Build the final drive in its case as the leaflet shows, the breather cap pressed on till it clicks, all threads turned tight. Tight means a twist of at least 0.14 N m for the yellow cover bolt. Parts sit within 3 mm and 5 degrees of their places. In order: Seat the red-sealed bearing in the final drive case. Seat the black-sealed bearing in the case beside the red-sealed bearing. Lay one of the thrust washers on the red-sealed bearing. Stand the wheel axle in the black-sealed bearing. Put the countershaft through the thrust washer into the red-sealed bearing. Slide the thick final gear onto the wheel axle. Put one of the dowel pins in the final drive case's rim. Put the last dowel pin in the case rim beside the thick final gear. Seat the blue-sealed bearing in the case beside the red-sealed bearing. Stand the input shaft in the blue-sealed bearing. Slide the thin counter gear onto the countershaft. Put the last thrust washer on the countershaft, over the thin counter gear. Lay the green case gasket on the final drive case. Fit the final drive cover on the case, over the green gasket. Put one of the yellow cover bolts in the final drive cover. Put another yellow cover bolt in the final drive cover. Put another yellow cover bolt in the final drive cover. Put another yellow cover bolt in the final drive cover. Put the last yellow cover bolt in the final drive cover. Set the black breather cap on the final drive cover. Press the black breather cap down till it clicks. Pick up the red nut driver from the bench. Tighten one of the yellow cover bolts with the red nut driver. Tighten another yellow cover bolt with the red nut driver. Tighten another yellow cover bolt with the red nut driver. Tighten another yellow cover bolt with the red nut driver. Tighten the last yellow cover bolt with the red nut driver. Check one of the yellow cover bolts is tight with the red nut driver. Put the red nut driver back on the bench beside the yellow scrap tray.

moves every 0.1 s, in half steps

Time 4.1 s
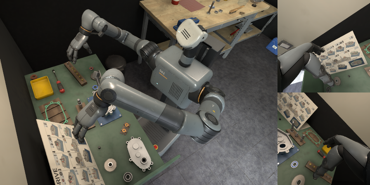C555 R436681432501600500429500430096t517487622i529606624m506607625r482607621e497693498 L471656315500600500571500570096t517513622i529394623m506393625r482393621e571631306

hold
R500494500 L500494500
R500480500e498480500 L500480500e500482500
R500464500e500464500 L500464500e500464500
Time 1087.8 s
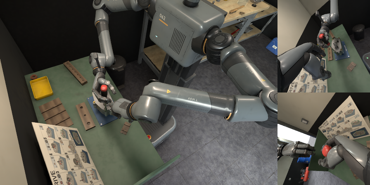C555 R485667357580499441445537425025t517526623i525568624m506568625r486568621e463634490 L503663331500600501579501438058t516491624i527416625m506416625r487460567e607596307

R497500510500460502500
R499500512500450502500
R503500514502440502500
R505500516502434502500
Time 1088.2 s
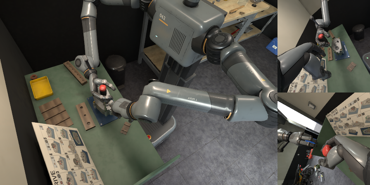C555 R486667361597500475476536410025t517526623i525568624m506568625r486568621e453613473 L503663331500600500578501438058t516491624i527416625m506416625r487460567e607596307

R505502516502430502500
R503502516502436500500
R501502512502448500500
R501502508502462502500
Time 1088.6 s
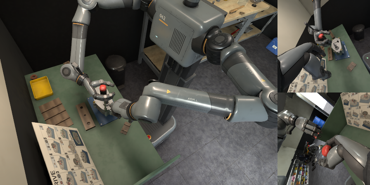C555 R486667365599500516515537408025t517526623i525568624m506568625r486568621e452611453 L503663330500600501578501438058t516491624i527416625m506416625r487460567e607596307

hold
R502500504500494500500
hold
hold
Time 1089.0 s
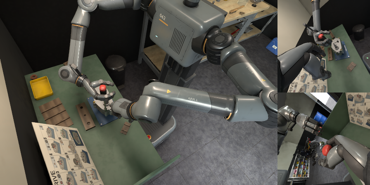C555 R486667366598500521520537409025t517526623i525568624m506568625r486568621e453611450 L503663331500600501578501438058t516491624i527416625m506416625r487460567e607596307

hold
hold
R502500498500504500500t500502500i500499500m500498500r500499500
R502502498500506500500t500505500i500496500m500495500r500496500
R500502500500506500500
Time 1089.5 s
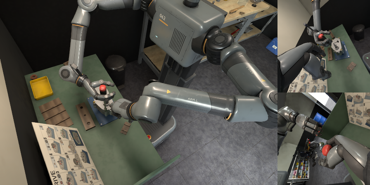C555 R486667365598500519518537409022t517528623i525567624m506566625r486567621e453611450 L503663330500600501578501438058t516491624i527416625m506416625r487460567e607596307

R500500500t500504500i500496500m500495500r500496500
Rt500504500i500496500m500495500r500496500
Ri500496500m500495500r500496500
Rt500504500i500496500m500495500r500496500
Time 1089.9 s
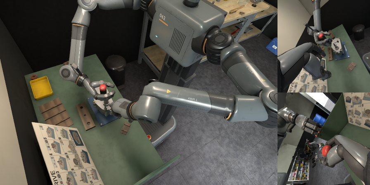C555 R486667365598500518516537409011t517533623i525561624m506560625r486562621e453611451 L503663331500600501578501438058t516491624i527416625m506416625r487460567e607596307

Rt500504500i500496500m500495500r500496500
R500500498500514500500t500504500i500496500m500495500r500501500
R500500494500532500500t500498500i500496500m500495500
R499500492500548500500i500496500m500496500
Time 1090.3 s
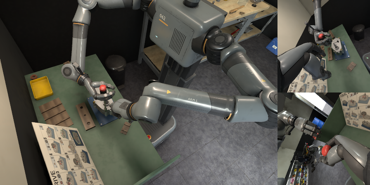C555 R487667364600500507506537407003t517536624i524557624m506554625r486561621e452611456 L503663330500600501579501438058t516491624i527416625m506416625r487460567e607596307

R499500490500560500500i500496500
R497498484498572500500i500495500
R495498482500576500500t500506499i500499499m500499499
R497500490502562500500t501511497i500497498m500497498e533568597
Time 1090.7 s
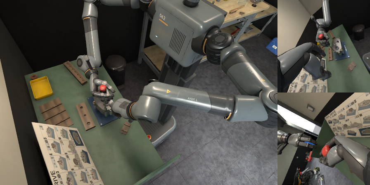C555 R485667358591500458461536416002t517533623i524552624m506551625r486562621e454617478 L503663331500600501578501438058t516491624i527416625m506416625r487460567e607596307

R498502496502544500500t501515496i500496497m500496498r500499500e540580575
R498502494502534500500
R498502494500532498500i500497499
R496502496500534498500e607646546
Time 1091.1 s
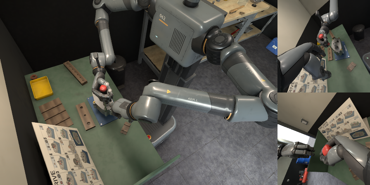C555 R485667356576500435439537430000t517540622i524551623m506549623r486563621e465638492 L503663330500600501579501438058t516491624i527416625m506416625r487460567e607596307

R492500495500542498500
R488500493500556498500e680662502
R484502493500564498500e705642473
R484502495498568498500e721610442
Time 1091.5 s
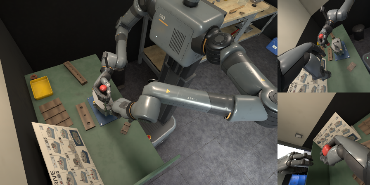C555 R482667354548501412418536456000t517541622i524552623m506549624r486563621e500669493 L503663331500600501578501438058t516491624i527416625m506416625r487460567e607596307

R484502495498566496500e719570420
R486502497500556496500e678532421
R490502497500544498500e629508434
R494500498498526500500t501502499i500501500m500503500r500501500e573500459
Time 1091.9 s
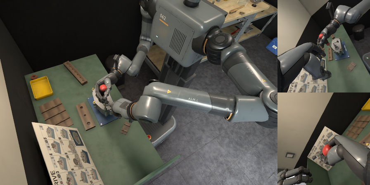C555 R478667353509501400407536492000t517541622i524552623m506549624r486563621e536679479 L503663330500600501578501438058t516491624i527416625m506416625r487460567e607596307

R498500500498508502500t500492501i501510501m500509501r500504500
R502502502500494506500t500485502i501515501m500521503r499506500
R504502502499482510500t500484502i501515501m500517501r500505500
R508498501497468510500t500489501
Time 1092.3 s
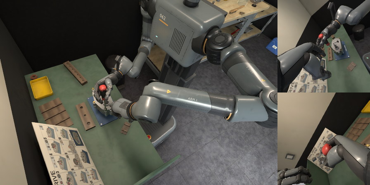C555 R478668353512501401406532489020t517529624i525565624m506566626r486568621e534679481 L503663331500600501578501438058t516491624i527416625m506416625r487460567e607596307

R510498501497456508500t500496500
R512502505498440506500e316448572
R514500507498430506500e289408562
R511498511498434504500
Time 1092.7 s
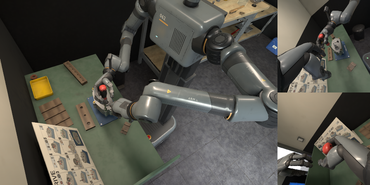C555 R483667354551500414417526450028t517525624i526569625m506569625r485569621e497668494 L503663331500600501579501438058t516491624i527416625m506416625r487460567e607596307

R507500511500444500500
R505502510502448500500
R503500510502448500500
R499500512504450500500
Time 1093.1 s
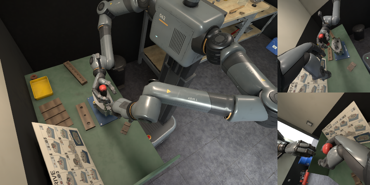C555 R486667357581499441444526421028t517525624i526569625m506569625r485569621e465639490 L503663331500600500579501438058t516491624i527416625m506416625r487460567e607596307

R499500512504450500500
R501500514504446500500t500503500i500499500m500498500r500498500
R503500516506438500500t500506500i500495500m500495500r500495500
R505500516508428501500m500495500
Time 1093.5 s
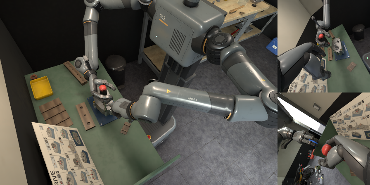C555 R486667361597499477478528406024t517527624i525568625m506567625r486567621e454621473 L503663331500600500578501438058t516491624i527416625m506416625r487460567e607596307

R503500514510432501500t500505500i500495500m500495500r500495500
R501502512512444503500t500504500i500495500m500495500r500495500
R501502508512466503500t500504500i500495500m500495500r500495500
R502500504510486503500t500504500i500495500m500495500r500495500
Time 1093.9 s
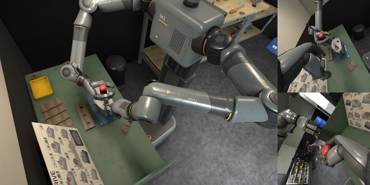C555 R486667365599500516515535408012t517533624i525561625m506561625r486561621e453617455 L503663330500600501579501438058t516491624i527416625m506416625r487460567e607596307

R502500500506508500500t500504500i500495500m500495500r500495500
R502500496502526500500t500499500i500495500m500495500r500499500
R501500492500544500500t500499500i500495500m500494500r500501500
R501500488500558500500i499495500m500495500
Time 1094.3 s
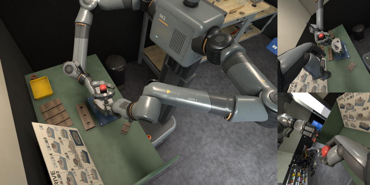C555 R486667363600500499499537407006t517533624i524555625m506555625r486559621e452617463 L503663330500600501579501438058t516491624i527416625m506416625r487460567e607596307

R499500484500570500500t500505499i500498499m500500499r500499500
R497498484500578500500t501511497i500497498m500500498r500498499e528544610
R497500488500570500500t502515495i500496497m500499498r500497499e541568597
R499502492502554500500e556594580
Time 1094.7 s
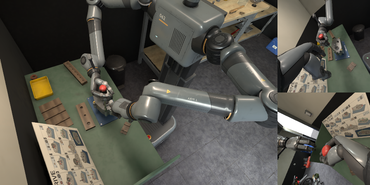C555 R485667358586500449453536420000t517539622i524551623m506553623r486559621e457625484 L503663331500600501578501438058t516491624i527416625m506416625r487460567e607596307

R499502492502546498500t501509497r500498500
R497502492500548498500
R495502492500556498500e652668533
R488502493500566496500e684662504
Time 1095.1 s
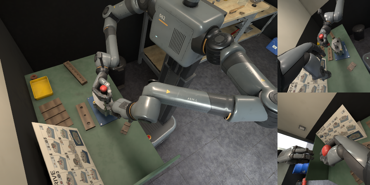C555 R483667355564501423428536441000t517540622i524552623m506551623r486560621e479654495 L503663331500600501579501438058t516491624i527416625m506416625r487460567e607596307

R484500493500570496500e703640471
R484500493498570496500e717608440
R486502495498564496500e698568427
R490500497498552496500e660534430
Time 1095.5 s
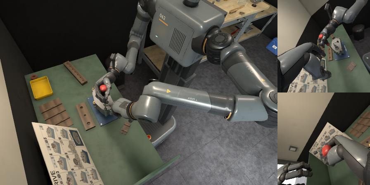C555 R479668353520501402409536482000t517540622i524552623m506551623r486560621e520677486 L503663331500600501578501438058t516491624i527416625m506416625r487460567e607596307

R492500497498534498500t501505498i500499499m500501500r500498499e608512446
R496500498498514502500t501497500i501506501m500508501r500503500e556502470
R500500500498500504500t500488502i501514502m500515502r500505499
R502500502498490506500t500485502i501516502m500515502
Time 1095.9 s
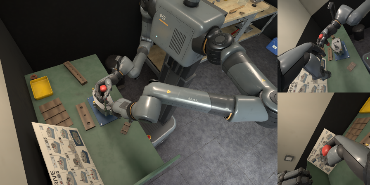C555 R477668353507501400406534494004t517537622i524557624m506558624r486562621e534679480 L503663331500600501578501438058t516491624i527416625m506416625r487460567e607596307

R506500500497476508500t500486502m500511501r499508500
R510500501499462510500t500493501m500505500
R512500505499448508500r500504500
R514502507498434506500r500501500
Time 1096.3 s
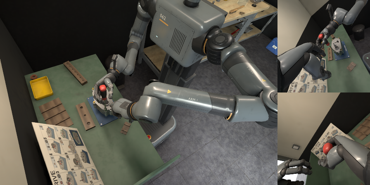C555 R481668353533500406409528468028t517524624i525569625m506569625r485569621e511674490 L503663331499600501579501438058t516491624i527416625m506416625r487460567e607596307

R511500509498430504500
R509500511500432502500
R507500513502434502500
R503500512502436500500e365350452
